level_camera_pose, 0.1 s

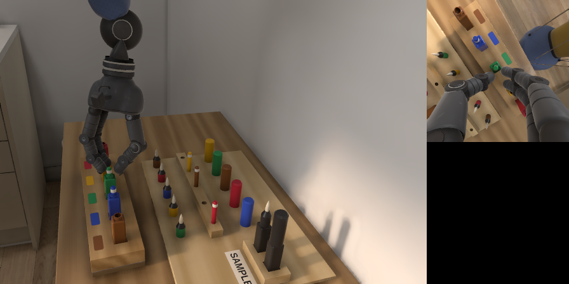R -181 409 645, -8 97 -22, -96 -1 29, 14, tips 0 -18 177, 15 15 178, -15 22 178. Camera 517, 3 47 88, 100 -6 0
R455602411492597478404499529014t500500500i500500500m500500500

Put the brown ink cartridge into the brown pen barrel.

R455602411493597478404499529023t500494500i500507500
